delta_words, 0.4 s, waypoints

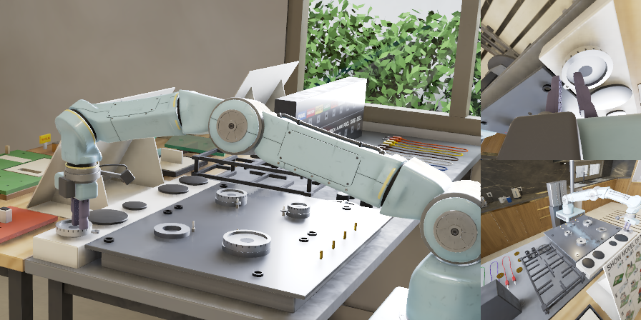R -286 501 1503, 1 100 1, -63 0 77, 18. Base. Camera 585, 1 23 97, 100 -5 0

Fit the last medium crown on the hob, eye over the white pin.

R down 8 tipaway 0 B500500500
